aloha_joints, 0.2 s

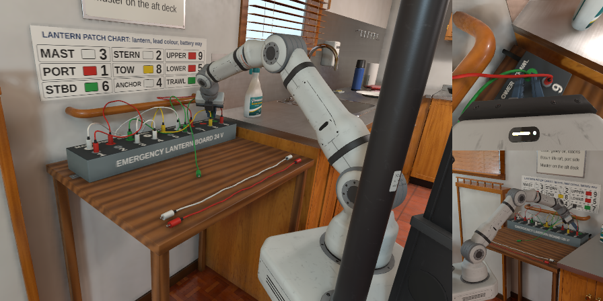R joints -16 43 68 -39 44 65, 823 118 106, 57 -28 -77, -44 -90 0, 13. Torso joints 382. Base. Camera -376 521 392, 87 -35 -33, -35 -93 6
[-0.279, 0.756, 1.186, -0.672, 0.767, 1.129, 0.12, 0.382, 0.000, 0.000, 0.000]

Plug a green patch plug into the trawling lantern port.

[-0.270, 0.760, 1.179, -0.668, 0.763, 1.118, 0.06, 0.382, 0.000, 0.000, 0.000]
